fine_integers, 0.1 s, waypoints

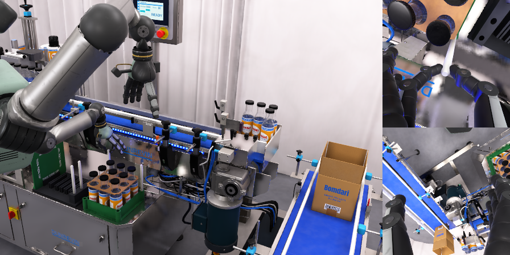R 445 -191 730, 0 1 -100, 0 100 1, 126, tips 0 -75 145, 23 74 147, 0 74 147, -23 74 147. L 600 464 240, 20 -2 -98, -71 69 -15, 7, tips 0 13 144, 23 -78 145, 0 -12 146, -23 -80 145. Base. Camera -91 -1161 1146, 55 73 -40, 81 -59 4
44549,-19100,72965,0,31400,82,12610,0,-7531,14509,2303,7363,14674,0,7363,14674,-2303,7364,14674,59993,46432,23969,-11631,27247,-1379,690,0,1279,14448,2303,-7835,14508,0,-1181,14638,-2303,-8006,14453,0,0,0

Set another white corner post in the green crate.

44554,-19106,72952,1,31392,85,12610,0,-7528,14510,2303,7360,14675,0,7360,14675,-2303,7360,14675,60037,46428,20803,-11668,27215,-1427,0,0,-985,13222,2303,-7825,14516,0,2226,12487,-2303,-8000,14454,-52,31,5
